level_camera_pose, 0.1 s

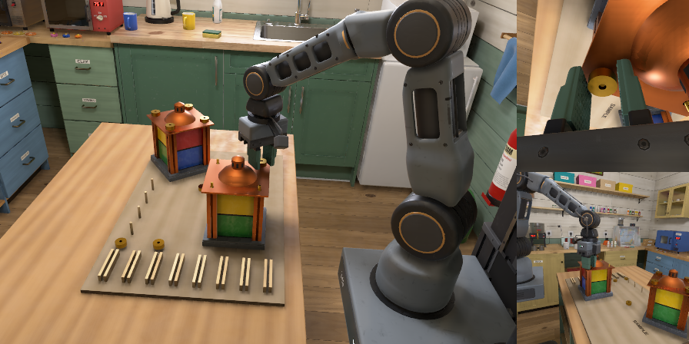R 30 473 839, 0 100 0, -86 0 -51, 28. Base. Camera 649, 3 52 86, 100 -5 0
R508618460500600500414500449028 B500500500

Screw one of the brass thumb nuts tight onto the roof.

R508618460500600500416500445000
